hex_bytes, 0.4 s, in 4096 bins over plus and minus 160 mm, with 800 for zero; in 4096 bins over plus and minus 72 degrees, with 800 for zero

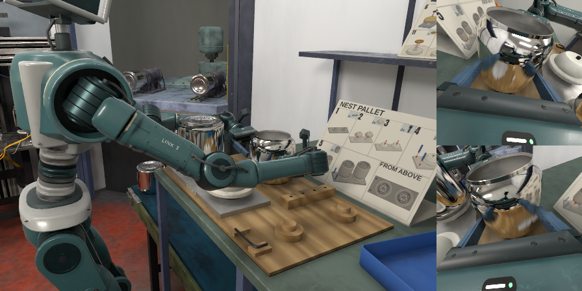R 208 405 1059, -28 34 90, 95 1 30, 110. L 146 406 1184, 55 34 -76, -81 0 -59, 110. Base. Camera 497, 0 31 95, 100 0 0

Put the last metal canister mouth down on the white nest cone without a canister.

83F8017E58008008000008398007EC800800800000800800800
